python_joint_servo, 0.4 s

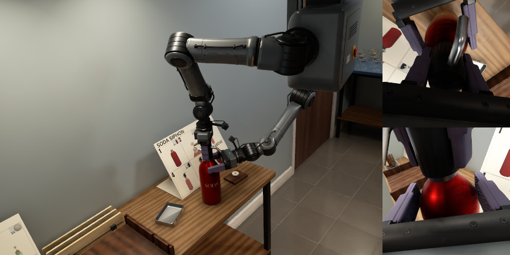R joints 16 4 -81 60 32 13 -150, 422 175 979, 69 72 -8, 72 -69 0, 87. L joints 99 21 -142 104 -41 -2 -173, 421 173 1033, 0 0 -100, -33 94 0, 48. Torso joints 666. Base. Camera -288 1211 1768, 54 -72 -43, -82 -56 -11
right.servo_j([0.275, 0.070, -1.415, 1.054, 0.559, 0.226, -2.620])
right.gripper.move(0.087)
left.servo_j([1.732, 0.360, -2.485, 1.816, -0.708, -0.038, -3.011])
left.gripper.move(0.048)
torso.move(0.666)
base.move(0.000, 0.000, 0.000)

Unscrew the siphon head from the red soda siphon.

right.servo_j([0.276, 0.070, -1.414, 1.054, 0.557, 0.222, -2.620])
right.gripper.move(0.077)
left.servo_j([1.625, 0.465, -2.304, 1.799, -0.867, -0.102, -2.705])
left.gripper.move(0.038)
